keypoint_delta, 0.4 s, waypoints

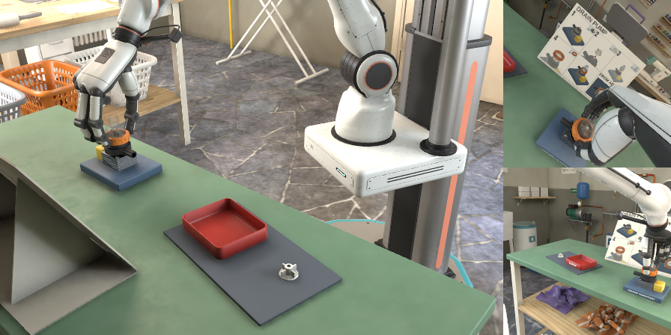R -311 475 1061, -1 100 1, -63 0 -78, 50, tips 22 31 176, 33 102 178, 9 101 178, -14 61 80, -31 59 72. Camera 1355, -1 47 88, 100 2 0

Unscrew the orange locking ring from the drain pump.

R498500502461500497543500496t500515497i499493498m500493498r500500500l501500500
